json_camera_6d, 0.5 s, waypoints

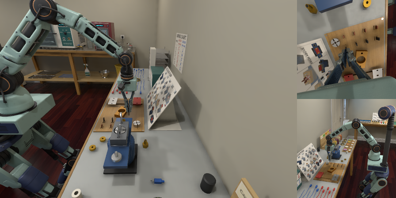R -113 54 782, -3 88 47, -100 0 -5, 3. Base. Camera 514, 3 -88 -47
{"arm": {"position": [-0.113, 0.054, 0.782], "rotation": [0.042, 0.475, -0.879, -0.999, -0.003, -0.050], "gripper": 0.003}, "base": [0.000, 0.000, 0.000]}

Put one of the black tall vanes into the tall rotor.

{"arm": {"position": [-0.108, -0.024, 0.612], "rotation": [0.042, 0.476, -0.879, -0.999, -0.008, -0.052], "gripper": 0.000}, "base": [0.000, 0.000, 0.000]}
